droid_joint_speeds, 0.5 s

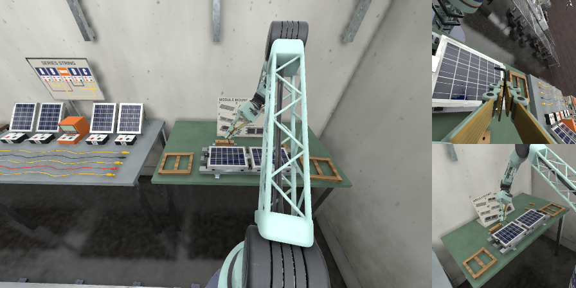R joints 50 56 84 34 88 -30, 615 -412 997, 3 83 -56, 59 44 68, 5. Torso joints 166. Base. Camera 45 156 1605, 59 -49 -64, -64 -77 0

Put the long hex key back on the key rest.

[0.26, -0.14, 0.23, 0.16, -0.38, 1.24, 1.00, 0.000, 0.000, 0.000, 0.000]
